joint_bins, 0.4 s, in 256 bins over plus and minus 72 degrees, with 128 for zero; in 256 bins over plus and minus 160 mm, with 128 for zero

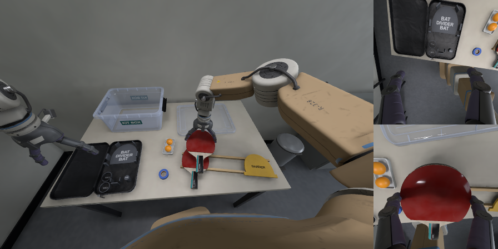R joints 91 11 -120 63 -64 19 -105, 448 -192 903, -9 4 -99, -34 -94 -1, 126, tips 0 -78 144, 0 77 145. L joints 128 37 -127 110 -68 23 -113, 380 301 1082, 0 0 -100, 0 -100 0, 126, tips 0 75 146, 0 -74 147. Torso joints 588. Base. Head -15 48. Camera 95 -20 1456, 64 -17 -74, -26 -97 0

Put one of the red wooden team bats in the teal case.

128 129 128 129 128 128 128 250 128 128 128 128 128 128 128 128 128 128 128 128 128 255 128 128 128 128 128 128 128 128 128 128 128 128
